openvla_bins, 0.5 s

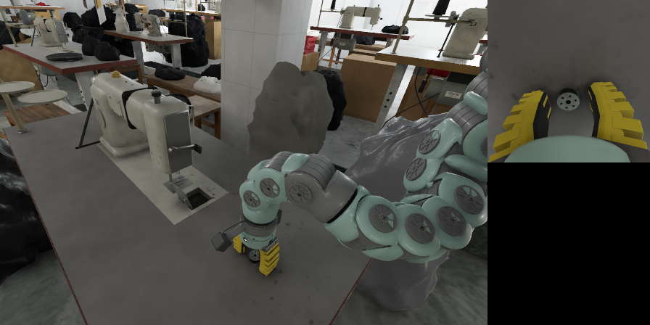R 23 197 515, -5 83 55, -72 -41 56, 45. Camera 458, 5 -83 -55

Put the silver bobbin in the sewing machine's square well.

128 128 128 128 128 128 44
